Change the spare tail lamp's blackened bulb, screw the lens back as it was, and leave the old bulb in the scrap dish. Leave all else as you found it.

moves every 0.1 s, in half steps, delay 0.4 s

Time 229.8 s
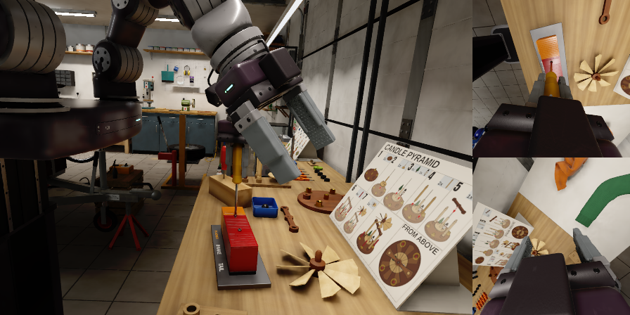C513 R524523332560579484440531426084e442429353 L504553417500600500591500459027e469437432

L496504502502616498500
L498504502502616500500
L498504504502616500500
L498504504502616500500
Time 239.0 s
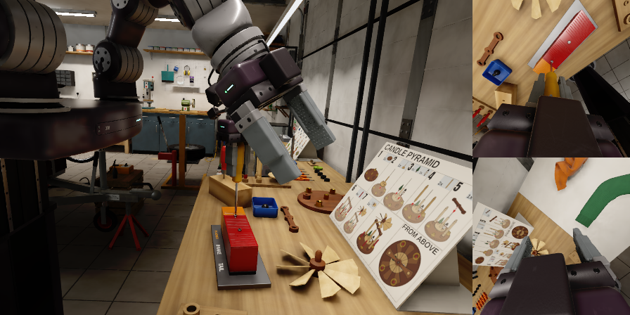C513 R524523332560579484440531426084e442429354 L504553418500600500428500431027e468437433

L498498502500388502500
L498498502500390502500
L498498500498390500500
L498498500498390500500
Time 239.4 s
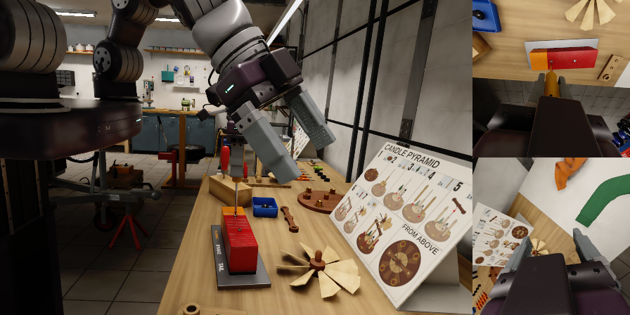C513 R524523332560579484440531426084e442429354 L503553418500600500511500401027e469437433

L498498500498396500500
L498498500500424500500
L498500502500454500500
L500504502500466500500
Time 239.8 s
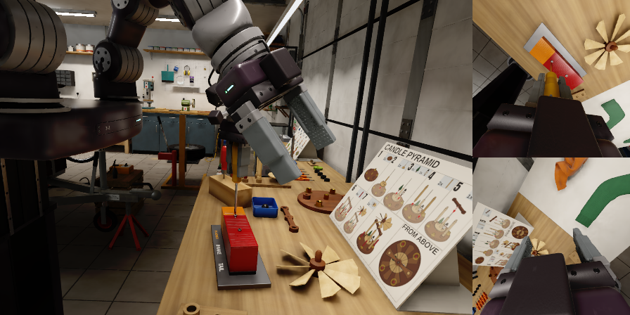C513 R524523332560579484440531426084e442429353 L503553418499600500574500432027e469437432

L500508502500470500500
L498506500500500498500
L496504502500538498500
L496504502500574500500
